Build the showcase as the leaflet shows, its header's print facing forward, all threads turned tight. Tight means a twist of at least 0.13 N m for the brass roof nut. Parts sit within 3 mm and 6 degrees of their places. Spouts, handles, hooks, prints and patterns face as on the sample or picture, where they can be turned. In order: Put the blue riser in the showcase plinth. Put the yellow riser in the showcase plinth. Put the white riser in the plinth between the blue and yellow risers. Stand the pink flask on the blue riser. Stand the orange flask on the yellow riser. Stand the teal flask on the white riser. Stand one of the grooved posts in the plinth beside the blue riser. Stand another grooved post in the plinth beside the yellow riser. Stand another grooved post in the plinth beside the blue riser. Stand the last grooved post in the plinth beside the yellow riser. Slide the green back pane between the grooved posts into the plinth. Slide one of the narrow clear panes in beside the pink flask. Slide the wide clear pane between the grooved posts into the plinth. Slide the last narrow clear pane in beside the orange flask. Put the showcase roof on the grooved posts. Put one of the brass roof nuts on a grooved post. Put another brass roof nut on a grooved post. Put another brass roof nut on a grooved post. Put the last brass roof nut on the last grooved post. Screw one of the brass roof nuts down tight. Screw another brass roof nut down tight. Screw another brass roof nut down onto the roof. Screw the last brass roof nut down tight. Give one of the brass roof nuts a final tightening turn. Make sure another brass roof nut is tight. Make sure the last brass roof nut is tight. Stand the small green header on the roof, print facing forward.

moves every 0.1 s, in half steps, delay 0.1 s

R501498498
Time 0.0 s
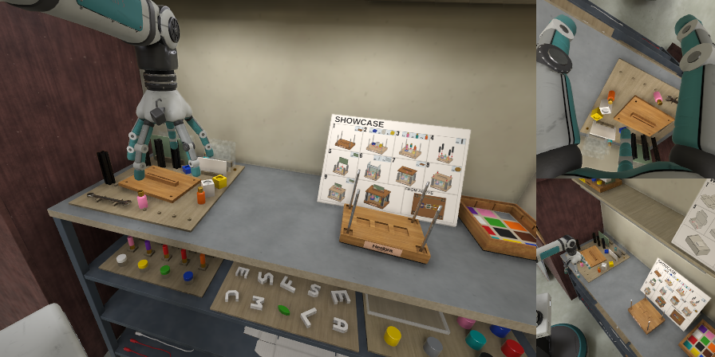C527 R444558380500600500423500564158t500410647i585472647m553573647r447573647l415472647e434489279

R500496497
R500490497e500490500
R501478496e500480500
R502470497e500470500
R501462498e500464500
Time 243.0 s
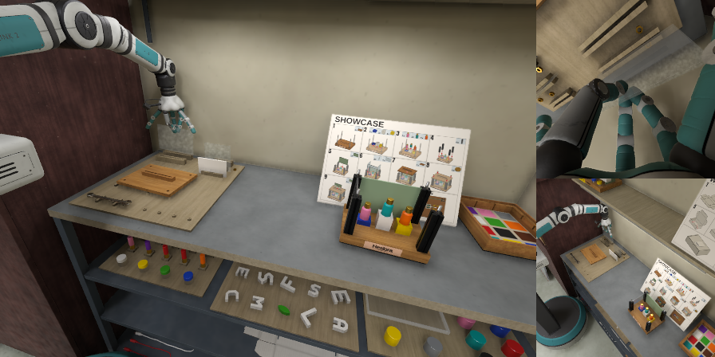C527 R399584521506600505526494596000t500492647i612464630m506506647r496506650l390464631e378494421

R520440441498506503500
R525448420498508503500
R536450408498510503500
R545450402497512505500
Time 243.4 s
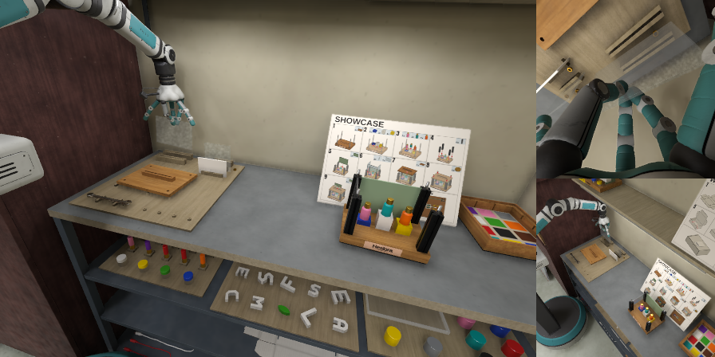C527 R404573507504600504530495595000t500492647i612464630m506506647r496506650l390464631e379475414

R559452404497512505500
R570456412497510505500
R572462426495508504500
R564468442496508502500
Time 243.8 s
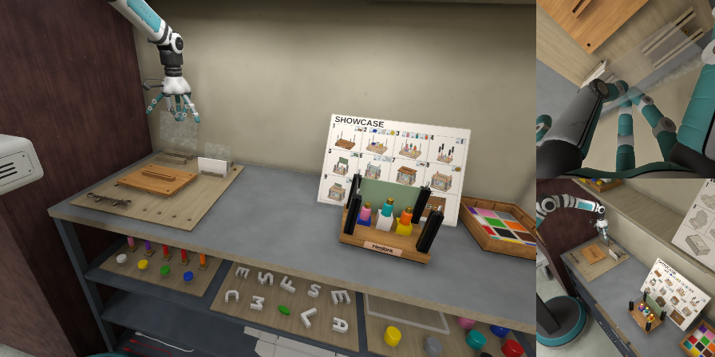C527 R417563488501600502538498593000t500492647i612464630m506506647r496506650l390464631e384458401

R545476461497506500500
R529484474497504500500
R514492483
hold
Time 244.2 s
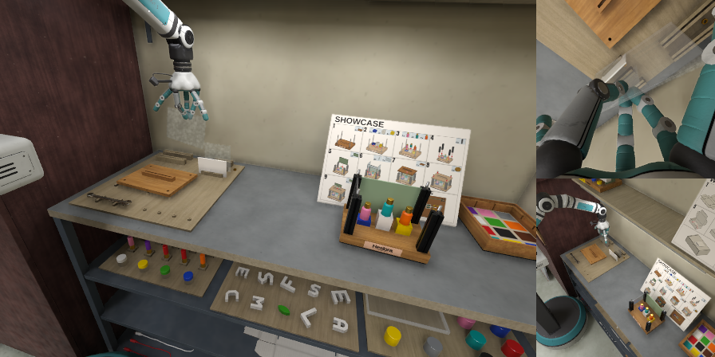C527 R426559480500600500541500591000t500492647i612464630m506506647r496506650l390464631e388454395

hold
hold
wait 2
R500498500
hold
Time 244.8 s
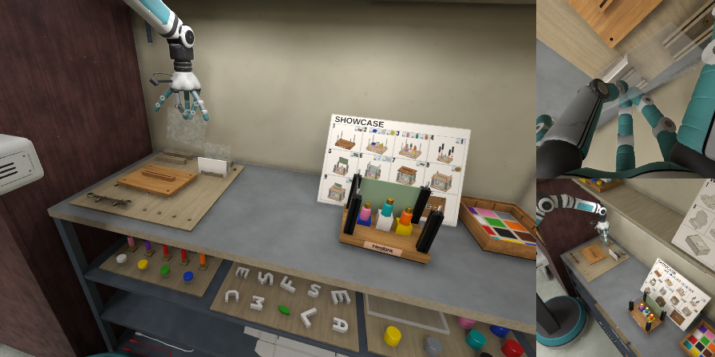C527 R426559480500600500541500591000t500492647i612464630m506506647r496506650l390464631e388453395

hold
hold
B500496500
B500486500
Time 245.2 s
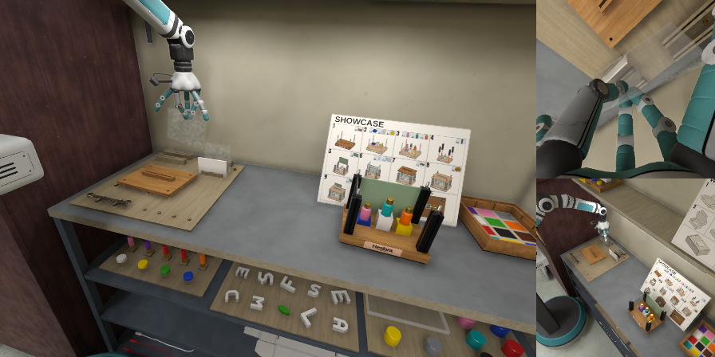C527 R426559480500600500541500591000t500492647i612464630m506506647r496506650l390464631e388454395

R502498497502500501500 B500472500
B500459500
R509498494 B500449500
B500442500
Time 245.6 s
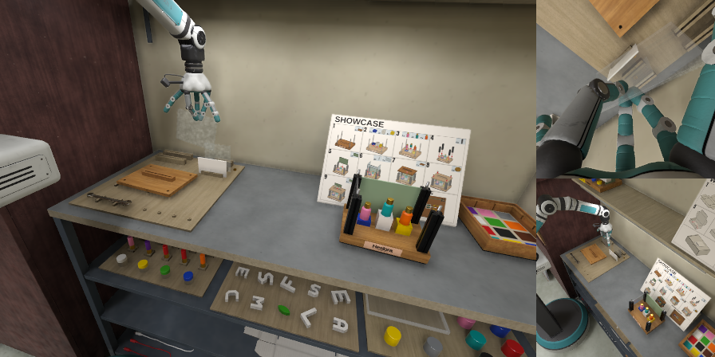C527 R439559477500600500541500591000t500492647i612464630m506506647r496506650l390464631e399454392

B500438500
B500439500
B500443500
B501450500
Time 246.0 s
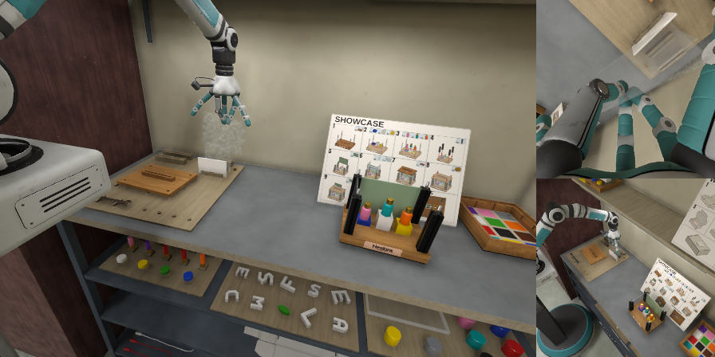C527 R465559470500600500541500591000t500492647i612464630m506506647r496506650l390464631e424453386

B501459500
B500471500
B499484500
hold
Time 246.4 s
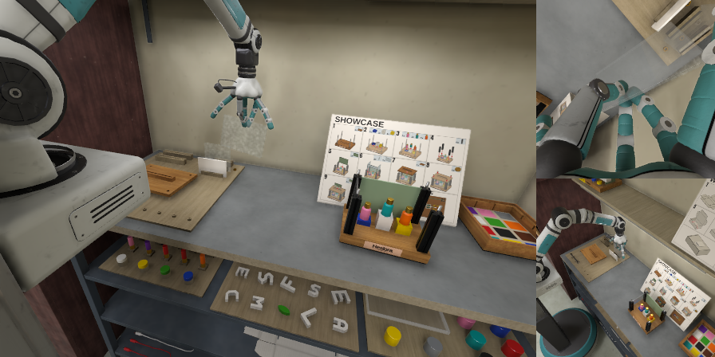C527 R481559466500600500541500591000t500492647i612464630m506506647r496506650l390464631e442453381

hold
hold
hold
hold
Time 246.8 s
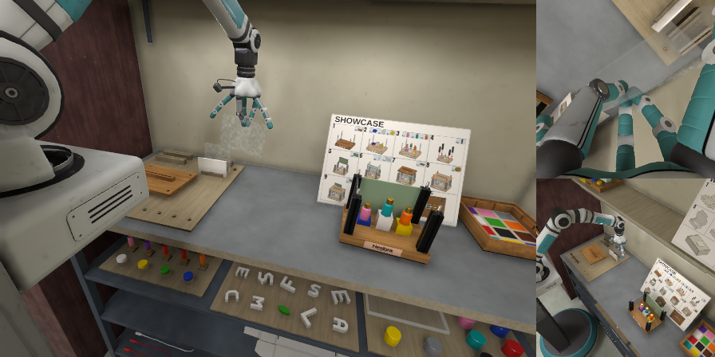C527 R480559466500600500541500591000t500492647i612464630m506506647r496506650l390464631e443453381

hold
hold
hold
R509496491
R521496481
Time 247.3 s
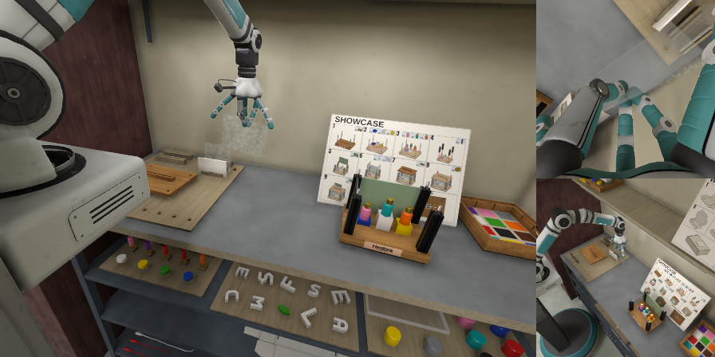C527 R481559466500600500541500591000t500492647i612464630m506506647r496506650l390464631e443453381

R540492465
R557490452501498498500
R577486437
R591486425
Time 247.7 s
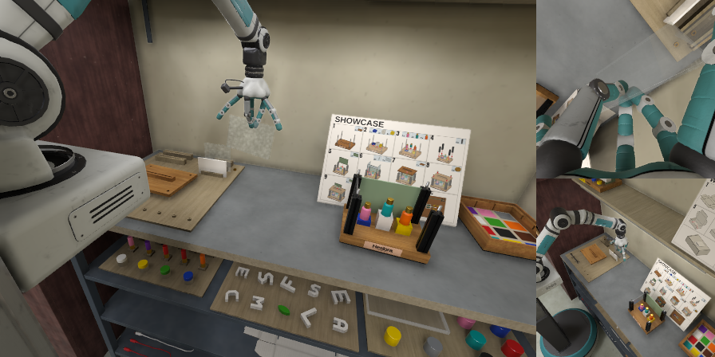C527 R489558460500600501541499591000t500492647i612464630m506506647r496506650l390464631e446451377

R597484419498498499500
R598484418500496497500
R598484418
R598482418500498497500
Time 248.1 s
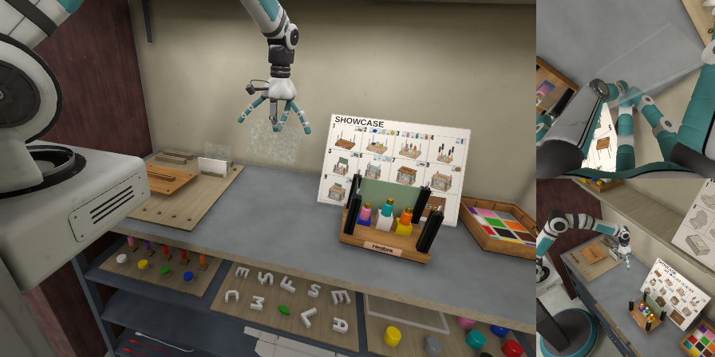C527 R507555446501600500539499592000t500492647i612464630m506506647r496506650l390464631e453449369

R598482418500498497500
R597482417500498497500
R597482417500498497500
R595482418500496497500
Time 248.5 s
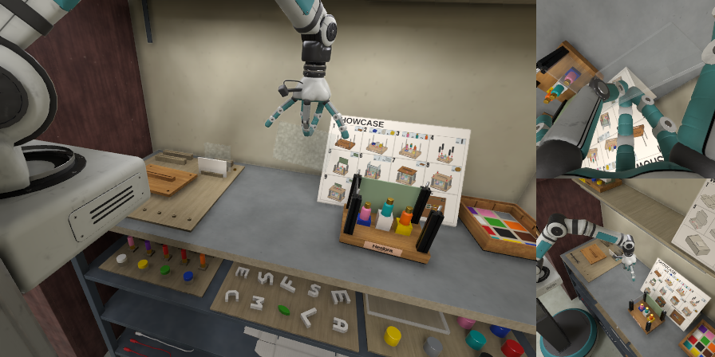C527 R531552426503600501537498593000t500492647i612464630m506506647r496506650l390464631e461448362

R595484418
R597486417500498497500
R597488417500498497500
R594486417500498497500
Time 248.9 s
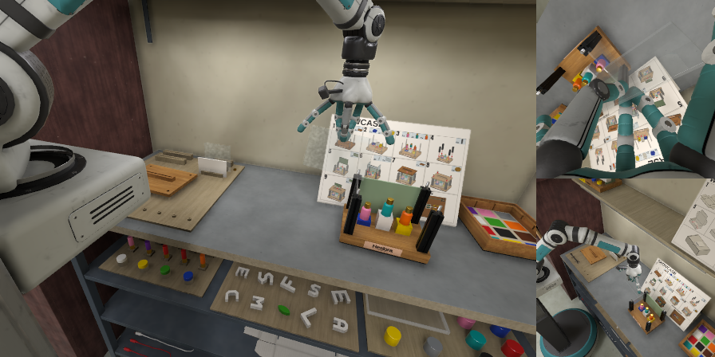C527 R550549411503600501536498593000t500492647i612464630m506506647r496506650l390464631e470452356

R594488417500498497500
R589490421500498497500
R576494432500498497500
R560496444
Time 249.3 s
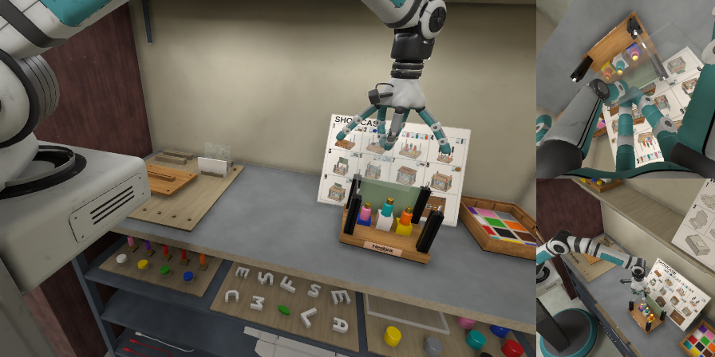C527 R572547393505600501534497594000t500492647i612464630m506506647r496506650l390464631e480459350

R536502464
R514506483
R503504495
hold
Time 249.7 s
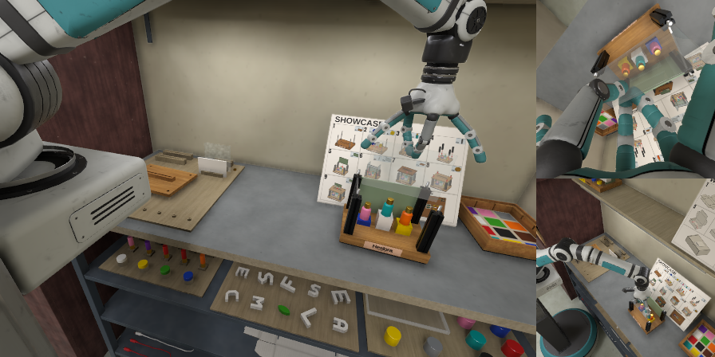C527 R584548383505600501533497594000t500492647i612464630m506506647r496506650l390464631e486465347

hold
hold
hold
hold
R494496498
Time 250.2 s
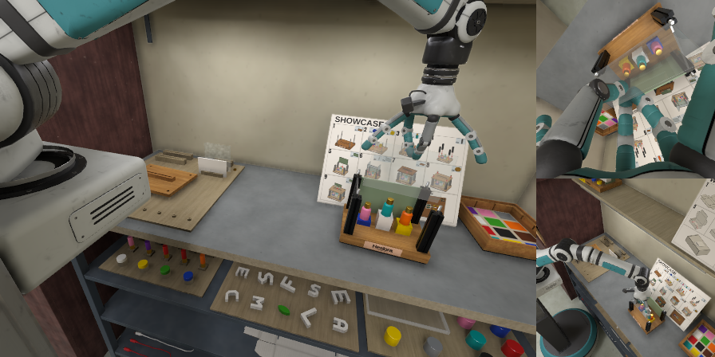C527 R584548383506600501533497594000t500492647i612464630m506506647r496506650l390464631e486465347

hold
R496496499
hold
hold
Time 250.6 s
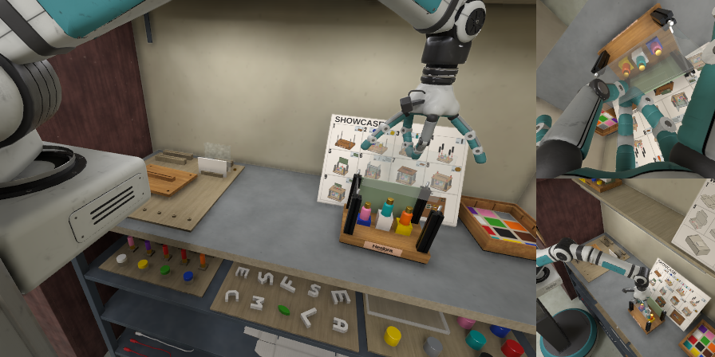C527 R584548383506600501533497594000t500492647i612464630m506506647r496506650l390464631e486465347

hold
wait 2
R495496497505498496500
R493496495510498490500
R492498494511500488500
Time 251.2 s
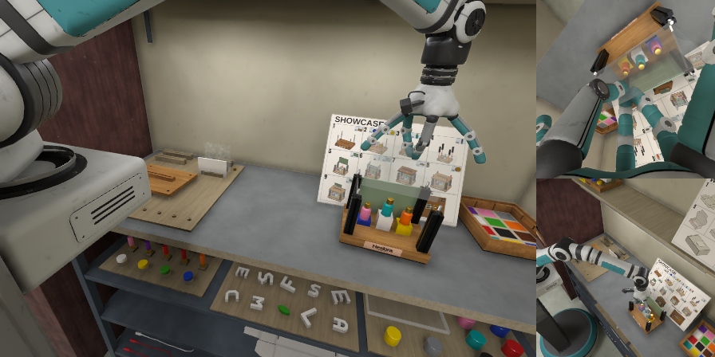C527 R584548383508600504532494594000t500492647i612464630m506506647r496506650l390464631e485464347

R490498493510500490500
R493498495506500495500
hold
hold
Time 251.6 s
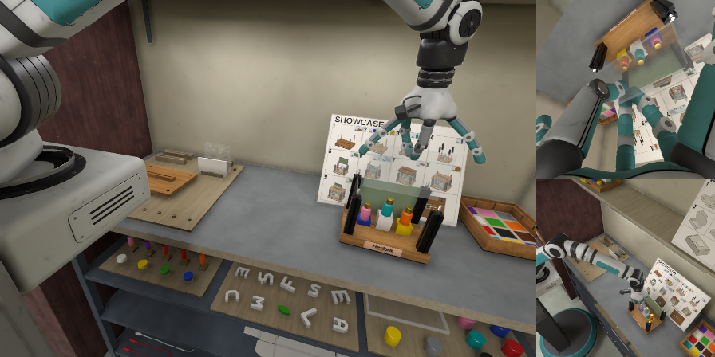C527 R583548382514599509532487594000t500492647i612464630m506506647r496506650l390464631e482458344

R498510499
R497520498502502501500
R498526496
R500524497502500501500
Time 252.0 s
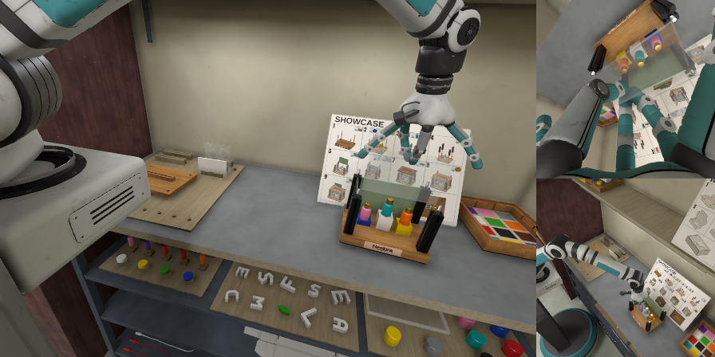C527 R583552382513599510533487594000t500492647i612464630m506506647r496506650l390464631e482459344

R498520499502500501500
R498514499
R497508498
R497504498
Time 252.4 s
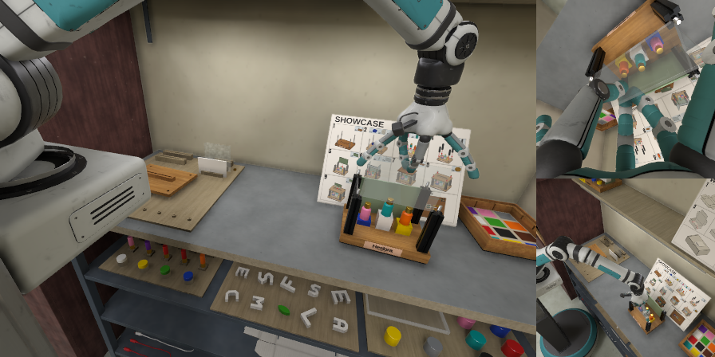C527 R583557382512599510533486593000t500492647i612464630m506506647r496506650l390464631e484461345

R500500497
R501500498
R498502499
R497504498
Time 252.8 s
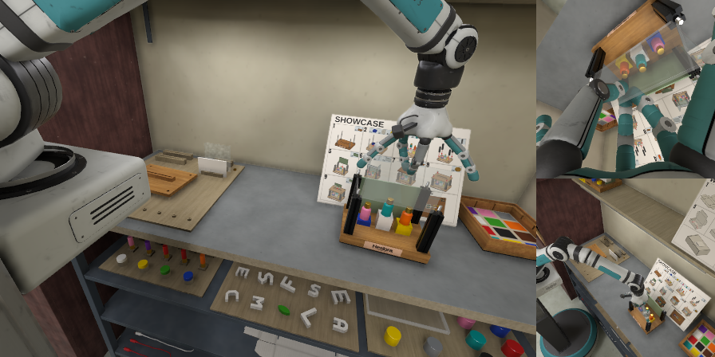C527 R584558382512599510533486593000t500492647i612464630m506506647r496506650l390464631e485462345

R496504499500500497500
R493504500
R493502500
hold
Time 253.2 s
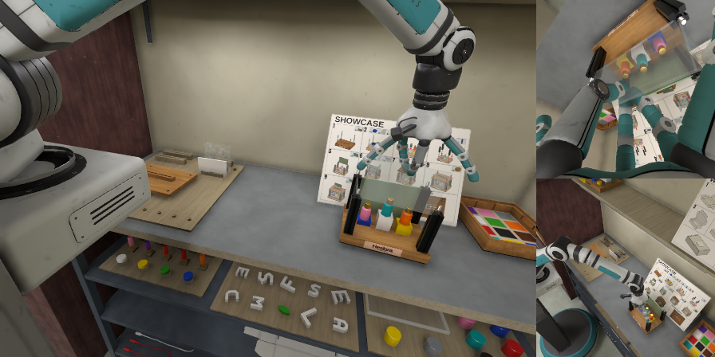C527 R584558382514599510533486593000t500492647i612464630m506507647r495506650l390464631e484461345

hold
R493496500
R493488500
R494480501
R496474499
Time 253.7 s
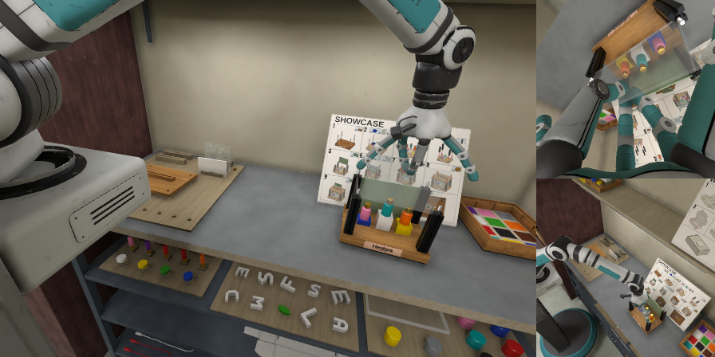C527 R583557382513599510533486593000t500492647i612464630m506506647r496506650l390464631e484461345

R497474498
R498480496
R500488497
R498494499
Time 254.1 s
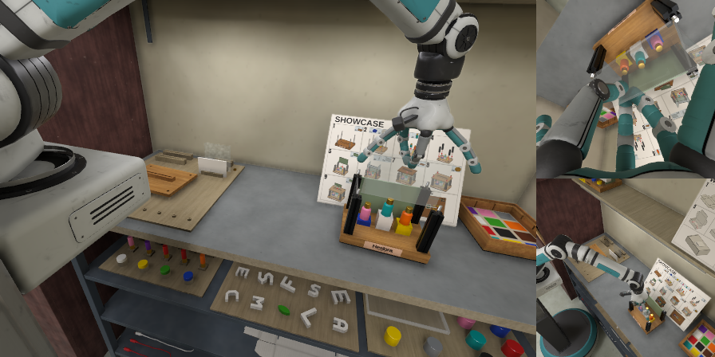C527 R583553382513599510533486593000t500492647i612464630m506506647r496506650l390464631e483459344

hold
hold
R493504500498500496500
R490510500497500493500
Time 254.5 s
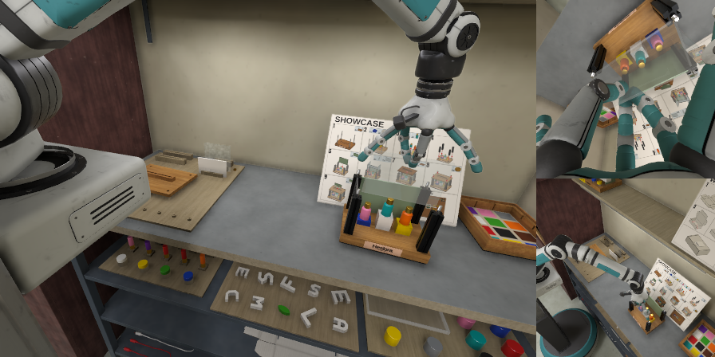C527 R583553382513599510533486593000t500492647i612464630m506506647r496506650l390464631e483459344

R493512500499500494500
R497510498
R498510499
R498506499
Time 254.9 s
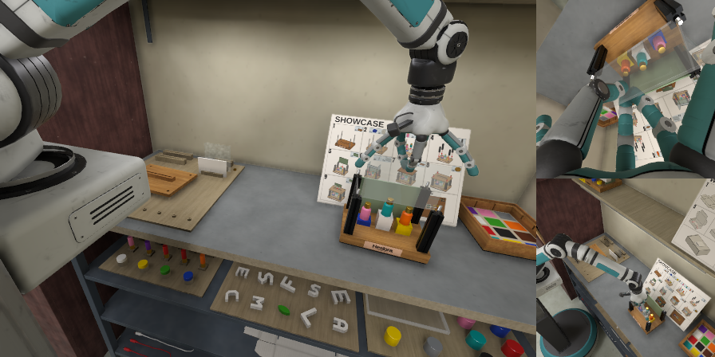C527 R583556382516598509532486594000t500492647i612464630m506506647r496506650l390464631e482458345

R496502499
R493500500
R494500501
R497502498502500501500
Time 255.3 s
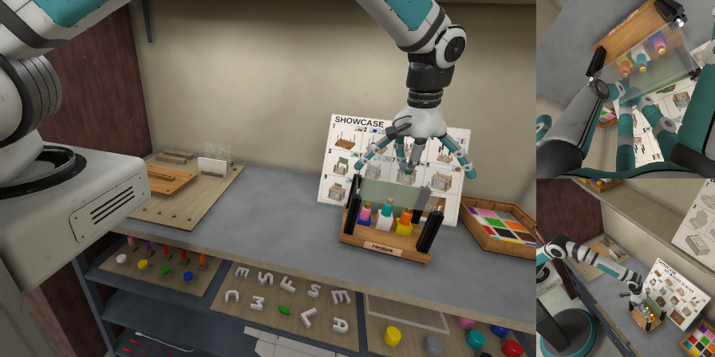C527 R582558382516598509532486594000t500492647i612464630m506506647r496506650l390464631e482459345

R500504497
R500502497500500503500
R498500499
hold
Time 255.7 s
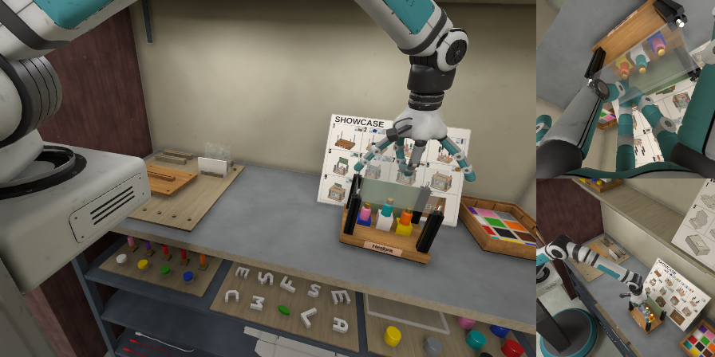C527 R583559382515598510532486594000t500492647i612464630m506506648r496506650l390464631e483460345

hold
hold
R498510496502500501500
R500526497502498504500
R500546497
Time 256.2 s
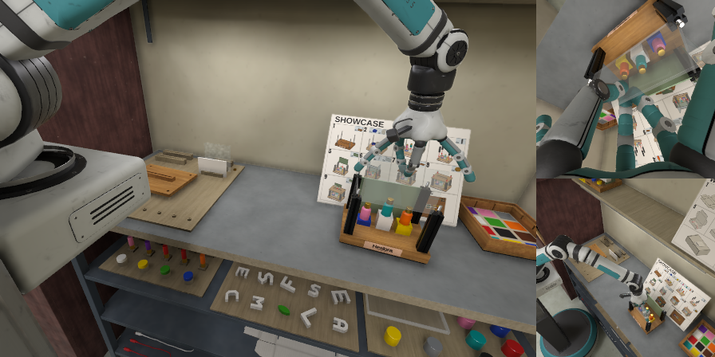C527 R583560382515598510532486593000t500492647i612464630m506507648r496506650l390464631e484461345

R498558499502500501500
R497566498
R497566498
R497562498
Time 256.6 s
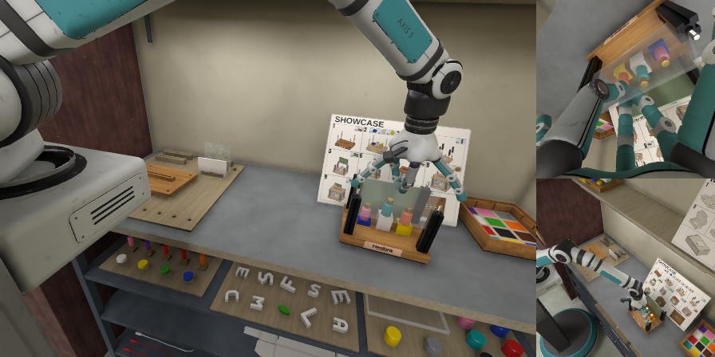C527 R583572382513599511532486594000t500492647i612464630m506507648r496506650l390464631e488466346

R496552499
R496534499
R496518499
R496510499
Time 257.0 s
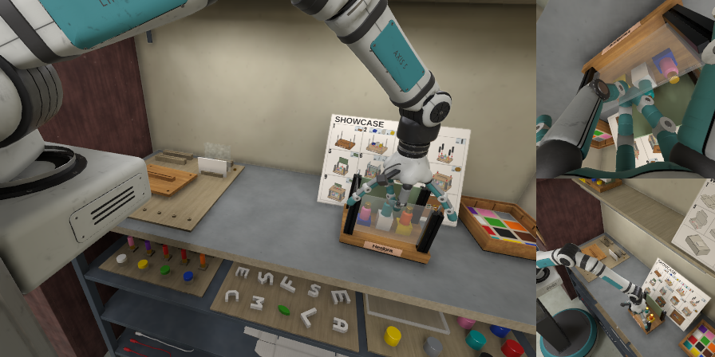C527 R583584382513599511532486594000t500492647i612464630m506507647r496506650l390464631e491472347

R496506499
R496502499
hold
hold
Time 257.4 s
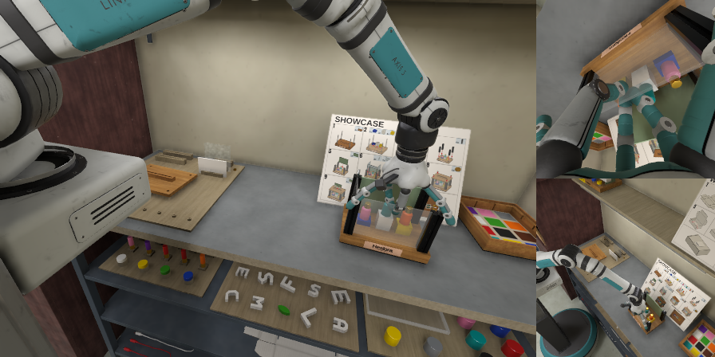C527 R583586382513599511532485594000t500492647i612464630m506507647r495506650l390464631e491473347

Rt500514491m492490492r510487491l499500499
R496498499t500501500m501500500r499500500l500501500
Rt500499500r498501499l499500500
Rm502500499r497503499l500499500
Rt500499499m501500499
Rr499501498l501500500
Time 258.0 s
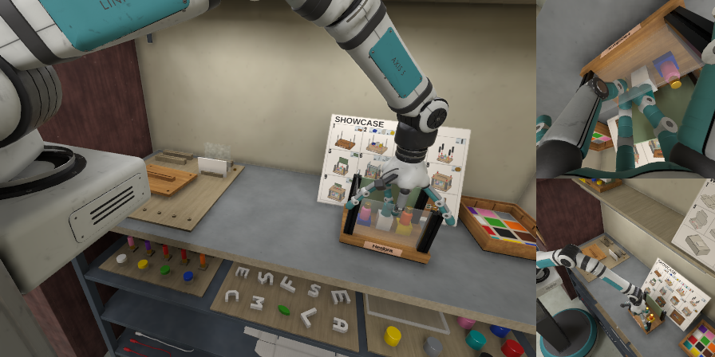C527 R583586382513599511532485594005t500490647i612464630m508508648r493508650l390464631e491473347

Rt500495499m503503499r498503498
Rt500492499m504506499r497505498l498500499
Rt500493500i501500500m503505500r497504499l499500501
Rt500498500m500503500r499503499l500500501
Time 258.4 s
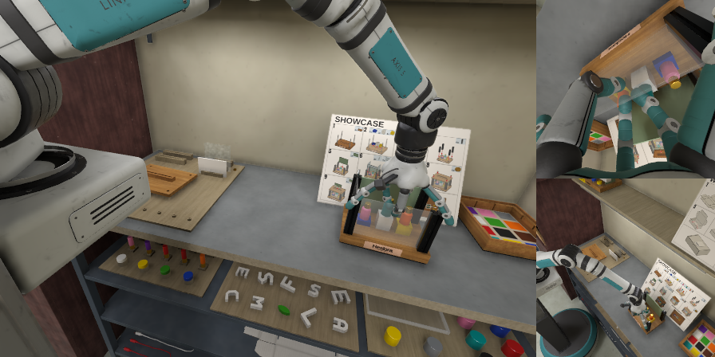C527 R583587382513599511532486594015t500484646i612464629m510512646r491512647l390464630e491473347

Rr500501500l498499499
Rt500502500
Rm499499500
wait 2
R498482499
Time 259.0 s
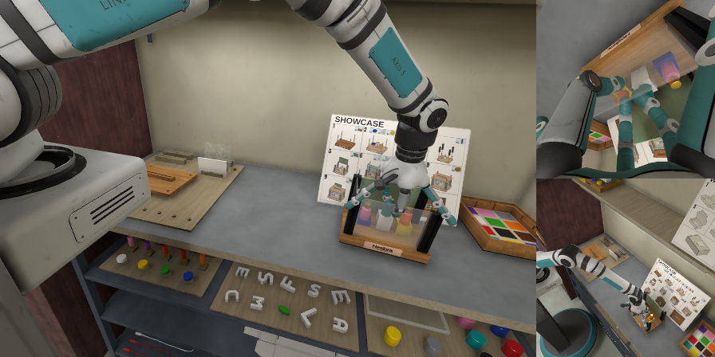C527 R583586382513599511532485594016t500484646i613464629m510513647r490513647l387463629e491473347

R494464501
R478448521499500502500
R456440545
R436446569497498500500
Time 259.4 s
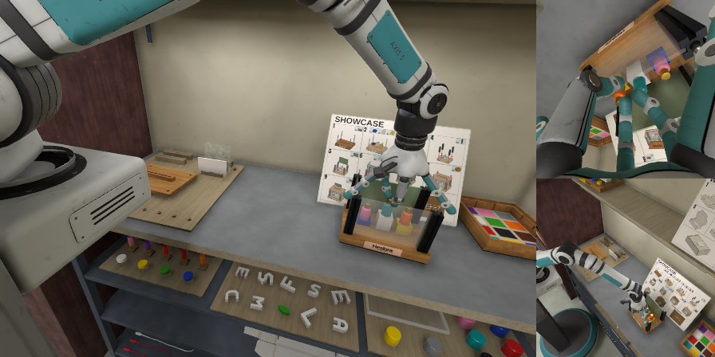C527 R580579385512599511532486594016t500484646i613464629m509513647r490513647l387463629e489469347

R419458585496498502500
R412470592498498503500
R410478588
R407484586499498504500
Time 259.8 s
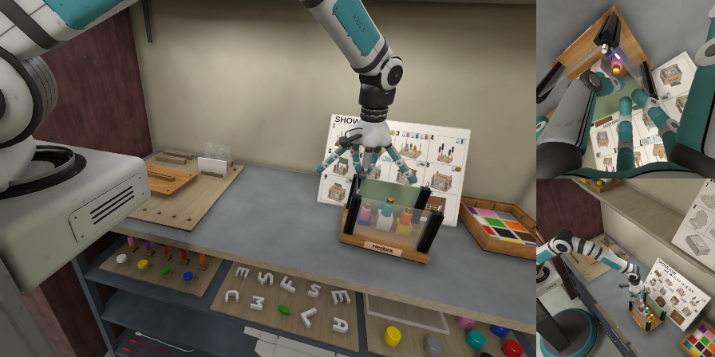C527 R565571401511599509531488594016t500484646i613464629m509513647r490513647l387463629e479460354

R403486583498498503500
R400490581498498503500
R399494580498498503500
R398496577498498503500
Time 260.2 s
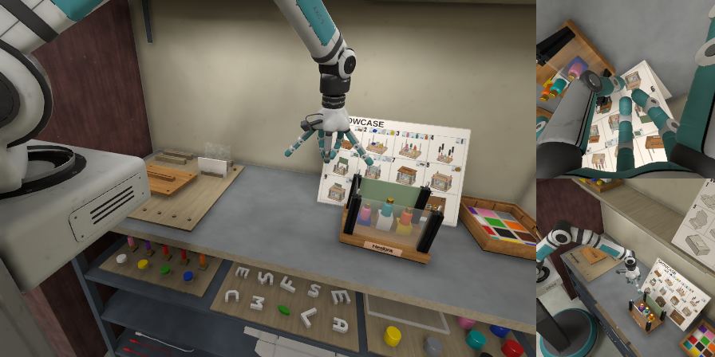C527 R542568422509599507530491595016t500484646i613464629m509513647r490513647l387463629e469454362

R396500576498498503500
R396500576499498504500
R396498576499498504500
R398496574
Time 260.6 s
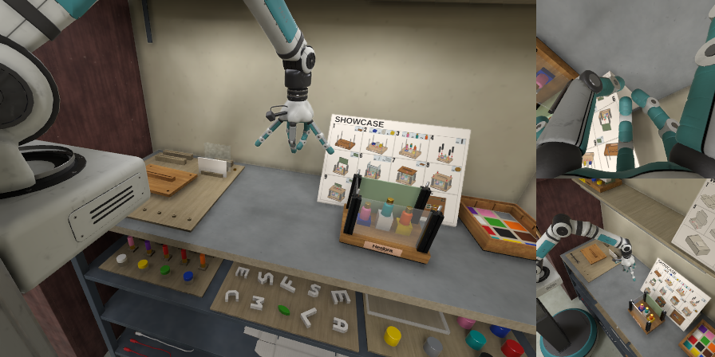C527 R519568439507600505529493595016t500484646i613464629m509513647r490513647l387463629e459452369

R398496574498498503500
R398494574
R398494577499498504500
R398492574499498504500
